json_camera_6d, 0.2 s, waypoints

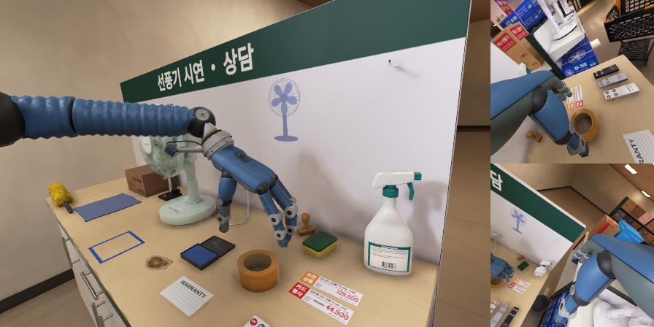R 193 -347 191, 9 97 23, 69 -23 69, 154, tips 26 -17 196, 37 167 199, 7 168 200, -22 168 194. L 18 170 603, 9 97 23, -88 -3 47, 145, tips 27 11 198, 37 -160 200, 7 -161 199, -22 -161 194. Camera 452, -9 -97 -24
{"right": {"position": [0.193, -0.347, 0.191], "rotation": [-0.721, -0.094, 0.686, 0.686, -0.233, 0.689], "gripper": 0.154, "thumb": [0.026, -0.017, 0.196], "index": [0.037, 0.167, 0.199], "middle": [0.007, 0.168, 0.200], "ring": [-0.022, 0.168, 0.194]}, "left": {"position": [0.018, 0.170, 0.603], "rotation": [-0.465, 0.244, -0.851, -0.881, -0.032, 0.472], "gripper": 0.145, "thumb": [0.027, 0.011, 0.198], "index": [0.037, -0.160, 0.200], "middle": [0.007, -0.161, 0.199], "ring": [-0.022, -0.161, 0.194]}}

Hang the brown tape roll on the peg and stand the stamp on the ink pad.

{"right": {"position": [0.193, -0.347, 0.191], "rotation": [-0.722, -0.096, 0.685, 0.686, -0.234, 0.689], "gripper": 0.154, "thumb": [0.026, -0.017, 0.196], "index": [0.037, 0.167, 0.199], "middle": [0.007, 0.168, 0.200], "ring": [-0.022, 0.168, 0.194]}, "left": {"position": [0.028, 0.212, 0.611], "rotation": [-0.472, 0.251, -0.845, -0.877, -0.031, 0.480], "gripper": 0.145, "thumb": [0.027, 0.011, 0.198], "index": [0.037, -0.160, 0.200], "middle": [0.007, -0.161, 0.199], "ring": [-0.022, -0.161, 0.194]}}
